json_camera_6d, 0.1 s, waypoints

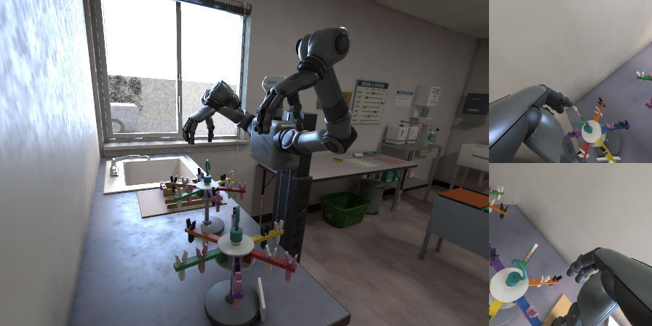R -176 -93 961, -8 96 27, -74 13 -66, 70, tips 17 3 123, 28 90 125, 6 90 125, -16 90 121. L 88 -88 586, -6 96 28, 90 -7 44, 96, tips 17 13 122, 29 -106 123, 6 -107 125, -18 -107 121. Base. Camera 535, 6 -96 -28
{"right": {"position": [-0.176, -0.093, 0.961], "rotation": [0.673, 0.254, -0.695, -0.736, 0.130, -0.665], "gripper": 0.070, "thumb": [0.017, 0.003, 0.123], "index": [0.028, 0.090, 0.125], "middle": [0.006, 0.090, 0.125], "ring": [-0.016, 0.090, 0.121]}, "left": {"position": [0.088, -0.088, 0.586], "rotation": [-0.440, -0.281, 0.853, 0.896, -0.072, 0.438], "gripper": 0.096, "thumb": [0.017, 0.013, 0.122], "index": [0.029, -0.106, 0.123], "middle": [0.006, -0.107, 0.125], "ring": [-0.018, -0.107, 0.121]}, "base": [0.000, 0.000, 0.000]}

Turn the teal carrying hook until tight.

{"right": {"position": [-0.219, -0.128, 1.046], "rotation": [0.883, 0.185, -0.431, -0.464, 0.214, -0.859], "gripper": 0.071, "thumb": [0.017, 0.003, 0.124], "index": [0.028, 0.090, 0.125], "middle": [0.006, 0.090, 0.124], "ring": [-0.017, 0.090, 0.121]}, "left": {"position": [0.089, -0.087, 0.586], "rotation": [-0.440, -0.281, 0.853, 0.896, -0.072, 0.439], "gripper": 0.096, "thumb": [0.017, 0.013, 0.122], "index": [0.029, -0.106, 0.123], "middle": [0.006, -0.107, 0.125], "ring": [-0.018, -0.107, 0.121]}, "base": [0.000, 0.000, 0.000]}
